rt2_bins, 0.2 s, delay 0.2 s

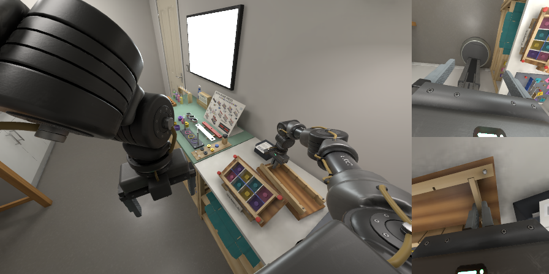R 488 -660 917, -1 0 -100, 100 -6 -1, 8. L 316 -20 1284, 0 0 -100, 0 -100 0, 110. Base. Camera 130 -36 1585, 73 -32 -60, -40 -91 0

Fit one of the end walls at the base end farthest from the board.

0 128 128 128 128 128 128 209 128 128 128 128 128 128 0 128 128 128
